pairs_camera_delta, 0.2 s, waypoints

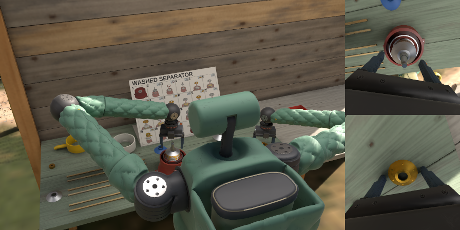R 538 175 1909, 2 84 54, 99 4 -10, 94. L -3 160 1677, 1 84 54, 100 3 -7, 94. Base. Camera 1199, -2 -84 -54

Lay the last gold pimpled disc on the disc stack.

R: position x=+0 y=+2 z=+1 rotation rx=+0.2 ry=-0.1 rz=+0.1 grip=-24 | L: position x=-30 y=-6 z=-27 rotation rx=+0.0 ry=+0.0 rz=-0.2 | base forward=+0 left=+0 turn_left=+0.0
